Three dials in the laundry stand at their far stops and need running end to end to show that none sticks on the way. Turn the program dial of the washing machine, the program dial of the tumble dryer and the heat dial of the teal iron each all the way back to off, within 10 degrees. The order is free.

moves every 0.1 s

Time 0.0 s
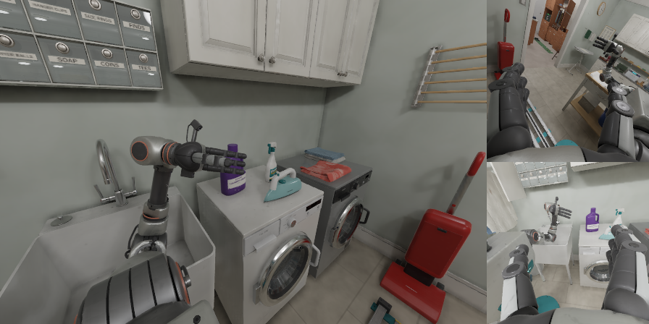C520 R590511266430507571571503570126t500425645i523574647m500574647r477574647e633576173 L493529345597507477481463409126t500576645i523426647m500426647r477426647e422607353 E555520

hold
R500498500 L500498500
R500492500e500492500 L500492500e500492500
R500485500e500485500 L500485500e500485499
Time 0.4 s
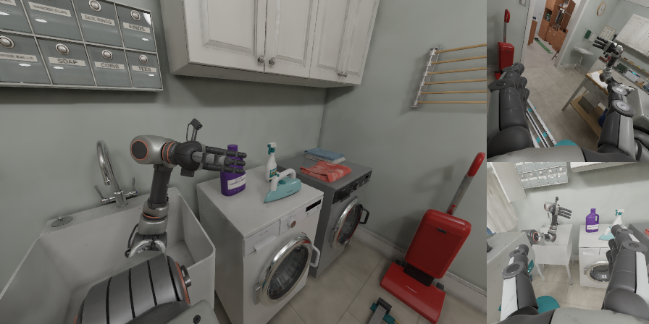C520 R590511266430507571571503570126t500425645i523574647m500574647r477574647e633576173 L493528345597507477481463409126t500576645i523426647m500426647r477426647e422607353 E555520

R500479500e500480500 L500480500e500480500
R500475500e501476502 L500475500e499476503
R500477500e501478501 L500477500e499477502
R500481500e500481500 L500481500e500480500
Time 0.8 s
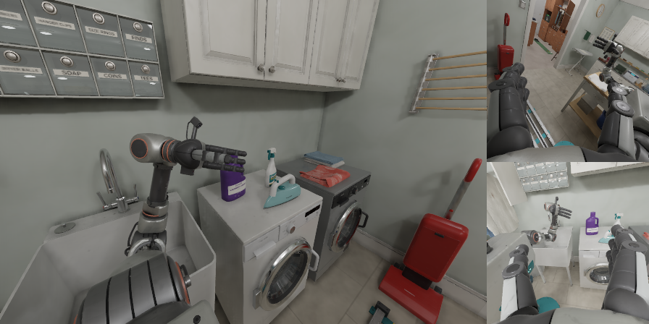C520 R590509266430507571571503570126t500425645i523574647m500574647r477574647e633575174 L494527345597507477481463409126t500576645i523426647m500426647r477426647e422606354 E555520

R500481500e500481499 L500481500e501481500
R500480500e500480500 L500479500e500480500
R500479500e500480500 L500479500e500479500
R500480500e500480500 L500480500e500480500
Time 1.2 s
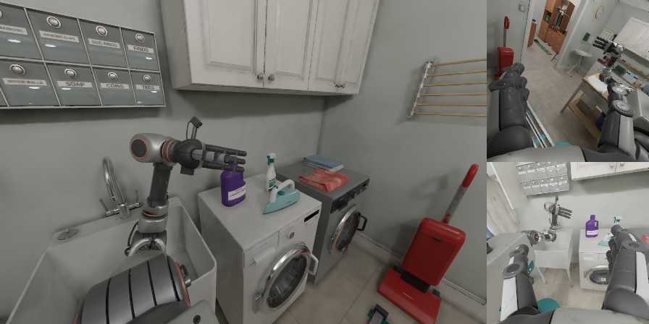C520 R590509266430507571571503570126t500425645i523574647m500574647r477574647e633576174 L494527345597507477481463409126t500576645i523426647m500426647r477426647e422606354 E555520

R500482500e500481499 L500482500e500482499
R500481500e500481500 L500481500e500482499
R500483500e499482499 L500483500e501484498
R500490500e499488497 L500490500e502490496
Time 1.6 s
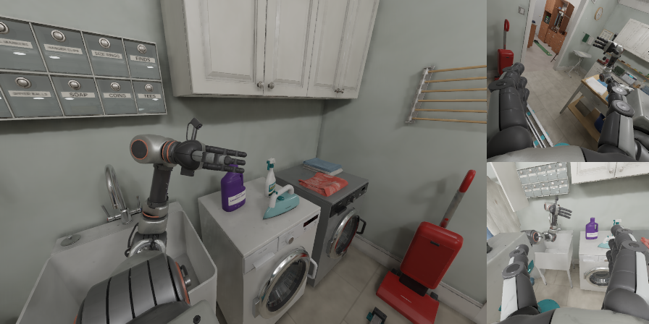C520 R590511266430507571571503570126t500425645i523574647m500574647r477574647e633576173 L494528345597507477481463409126t500576645i523426647m500426647r477426647e422606353 E555520

hold
R500499500 L500499500
hold
hold
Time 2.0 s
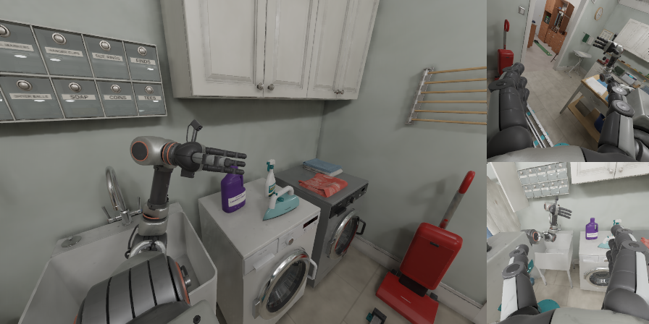C520 R590511266430507571571503570126t500425645i523574647m500574647r477574647e633576173 L493529345597507477481463409126t500576645i523426647m500426647r477426647e422607353 E555520

hold
hold
B502500502
B505500506
B509500509
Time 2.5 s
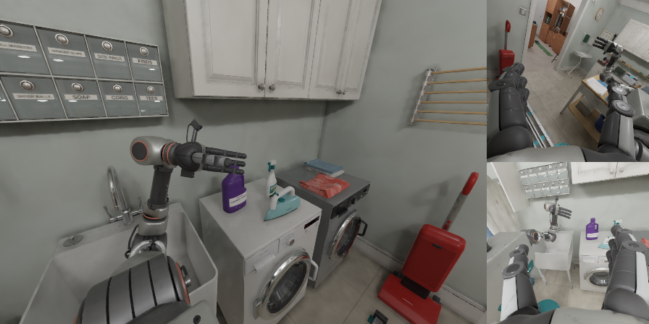C520 R590511266430507571571503570126t500425645i523574647m500574647r477574647e632576172 L493529345597507477481463409126t500576645i523426647m500426647r477426647e423607353 E555520

B512500512
B516500516
B519499520
B522499522
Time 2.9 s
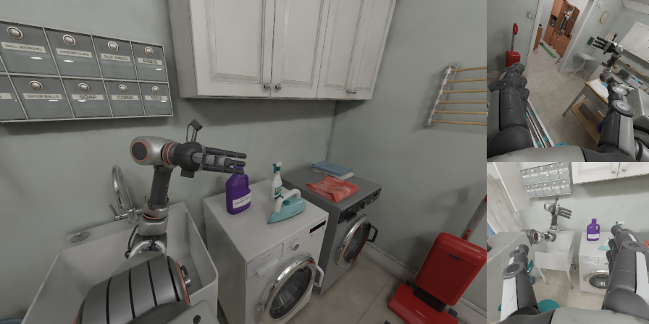C520 R590511266430507571571503570126t500425645i523574647m500574647r477574647e631576171 L493529345597507477481463409126t500576645i523426647m500426647r477426647e423607353 E555520

B526499525
B529497529
B533496532
B536496534
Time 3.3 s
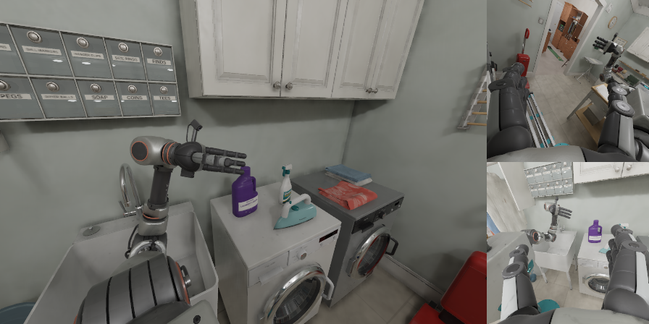C520 R590511266430507571571503570126t500425645i523574647m500574647r477574647e630576170 L493529345597507477481463409126t500576645i523426647m500426647r477426647e423607353 E555520

B540495537
B543492540
B546490542
B549489544
